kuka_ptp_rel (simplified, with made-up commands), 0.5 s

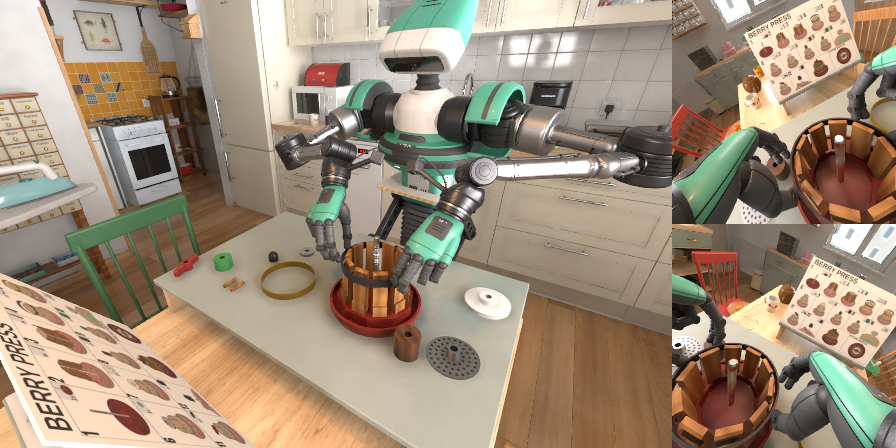R joints 73 20 -71 102 44 -76 69, 490 98 236, -7 26 -96, 98 21 -2, 37, tips 13 22 124, 23 75 125, 6 72 125, -9 41 64, -21 40 58. L joints 71 82 -71 126 61 -57 64, 469 253 231, 1 -25 -97, -99 -14 2, 40, tips 15 -19 124, 24 -74 125, 6 -75 126, -10 -40 66, -21 -39 60. Torso joints 280. Base. Camera 902 507 595, -62 -64 -45, -71 71 -3

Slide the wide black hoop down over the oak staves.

R: PTP_REL {A1 -0.82, A2 0.24, A3 -0.18, A4 -0.46, A5 0.00, A6 1.09, A7 -0.50}
R: GRIP(36.4)
L: PTP_REL {A1 -0.83, A2 -0.20, A3 -0.52, A4 -0.15, A5 -1.25, A6 0.85, A7 0.57}
L: GRIP(37.2)
